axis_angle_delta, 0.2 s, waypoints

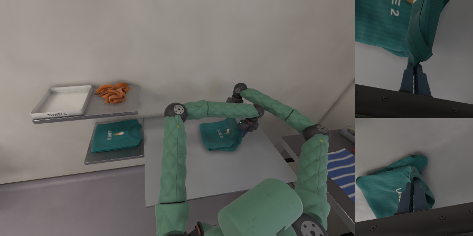R 902 -280 146, 0 11 -99, 0 -99 -11, 4. L 660 -279 145, 1 11 -99, 1 -99 -11, 4. Base. Camera -29 252 966, 73 -9 -67, -11 -99 2

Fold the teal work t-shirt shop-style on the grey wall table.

right position: -0.1 2.8 2.8; rotation: -0.98 -0.15 -0.11 0.8; gripper: 0.1
left position: -0.1 2.8 2.9; rotation: -0.96 0.27 0.05 0.8; gripper: 0.4
base: 0.0 0.0 0.0
